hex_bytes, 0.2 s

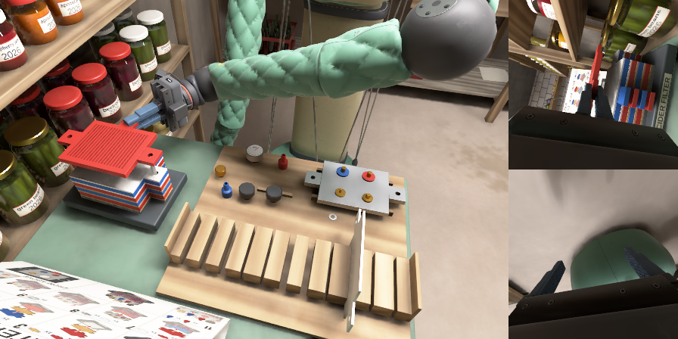R -107 1243 957, 45 87 20, -10 -18 98, 110. L -258 455 542, -71 0 -71, 0 100 0, 8. Base. Camera 1441, 0 74 67, 100 1 0

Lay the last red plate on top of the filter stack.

80080080080080080000080284280580680780CFF2800800800
